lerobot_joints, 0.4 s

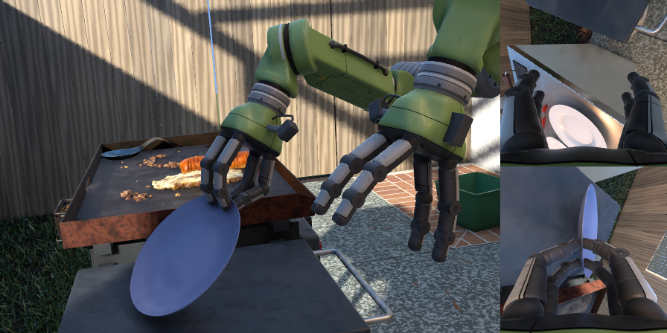R joints -26 9 66 40 27 -94 31, 657 79 976, 53 24 -81, 75 32 58, 0, tips 18 -10 143, 18 2 144, -18 3 145, -18 -9 145. L joints 16 -31 81 82 46 -128 48, 509 317 999, 48 13 -87, -82 -27 -50, 126, tips 18 74 147, 18 -74 147, -18 -74 147, -18 74 147. Torso joints 677. Camera 726 837 1212, -15 -96 -24, -98 17 -8
{"right_j1.pos": -26.0, "right_j2.pos": 8.8, "right_j3.pos": 65.6, "right_j4.pos": 40.3, "right_j5.pos": 27.2, "right_j6.pos": -94.4, "right_j7.pos": 31.0, "right_grip.pos": 0, "right_thumb_x.pos": 18.3, "right_thumb_y.pos": -10.2, "right_thumb_z.pos": 143.0, "right_index_x.pos": 18.4, "right_index_y.pos": 1.9, "right_index_z.pos": 144.0, "right_middle_x.pos": -18.4, "right_middle_y.pos": 3.1, "right_middle_z.pos": 144.6, "right_ring_x.pos": -18.4, "right_ring_y.pos": -9.4, "right_ring_z.pos": 144.7, "left_j1.pos": 15.7, "left_j2.pos": -30.5, "left_j3.pos": 81.2, "left_j4.pos": 81.7, "left_j5.pos": 46.3, "left_j6.pos": -128.3, "left_j7.pos": 48.2, "left_grip.pos": 100, "left_thumb_x.pos": 18.4, "left_thumb_y.pos": 74.0, "left_thumb_z.pos": 146.6, "left_index_x.pos": 18.4, "left_index_y.pos": -74.1, "left_index_z.pos": 146.5, "left_middle_x.pos": -18.4, "left_middle_y.pos": -74.1, "left_middle_z.pos": 146.5, "left_ring_x.pos": -18.4, "left_ring_y.pos": 74.1, "left_ring_z.pos": 146.5, "t1.pos": 676.7}

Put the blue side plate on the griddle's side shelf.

{"right_j1.pos": -27.3, "right_j2.pos": 1.1, "right_j3.pos": 64.1, "right_j4.pos": 44.6, "right_j5.pos": 22.7, "right_j6.pos": -87.5, "right_j7.pos": 31.1, "right_grip.pos": 0, "right_thumb_x.pos": 17.9, "right_thumb_y.pos": 14.0, "right_thumb_z.pos": 128.9, "right_index_x.pos": 18.4, "right_index_y.pos": -36.3, "right_index_z.pos": 111.7, "right_middle_x.pos": -18.4, "right_middle_y.pos": -37.9, "right_middle_z.pos": 107.6, "right_ring_x.pos": -18.4, "right_ring_y.pos": 32.9, "right_ring_z.pos": 111.5, "left_j1.pos": 15.8, "left_j2.pos": -30.4, "left_j3.pos": 81.2, "left_j4.pos": 81.6, "left_j5.pos": 46.4, "left_j6.pos": -128.2, "left_j7.pos": 48.1, "left_grip.pos": 100, "left_thumb_x.pos": 18.4, "left_thumb_y.pos": 74.0, "left_thumb_z.pos": 146.6, "left_index_x.pos": 18.4, "left_index_y.pos": -74.1, "left_index_z.pos": 146.5, "left_middle_x.pos": -18.4, "left_middle_y.pos": -74.1, "left_middle_z.pos": 146.5, "left_ring_x.pos": -18.4, "left_ring_y.pos": 74.1, "left_ring_z.pos": 146.5, "t1.pos": 676.8}
